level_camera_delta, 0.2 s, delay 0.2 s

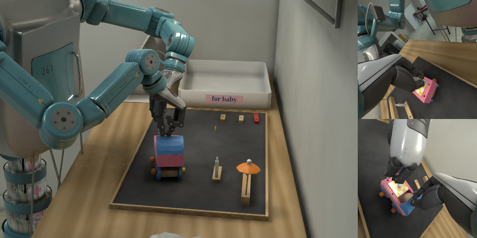R -27 637 1515, -15 99 -6, 92 16 35, 0, tips 15 37 125, 16 55 126, 6 44 74. L -48 633 1612, 0 100 0, 41 0 91, 1, tips 15 -38 124, 24 -53 125, 7 -55 125. Base. Camera 791, 0 37 93, 100 -1 0

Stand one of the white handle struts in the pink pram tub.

R500502500500500500500t500500500i499506501m500500500 L500509498499501498499t500494498i499503499m500504498 B500500500
